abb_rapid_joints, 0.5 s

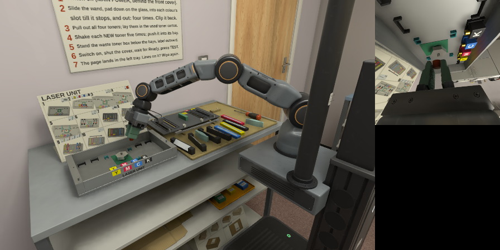R joints -44 54 58 28 51 119, 486 512 107, -1 49 -87, -100 -1 1, 16. Torso joints 496. Base. Camera -307 773 495, 75 -52 -40, -58 -81 -4
MoveAbsJ [-44.4,54.2,57.8,27.6,50.5,119.2], vmax, fine, tool0;
g_MoveTo 16.3;
Set_torso [495.9];
Set_base [0.0,0.0,0.0];

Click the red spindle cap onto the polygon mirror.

MoveAbsJ [-49.7,61.2,50.5,19.8,41.6,142.4], vmax, fine, tool0;
g_MoveTo 0.1;
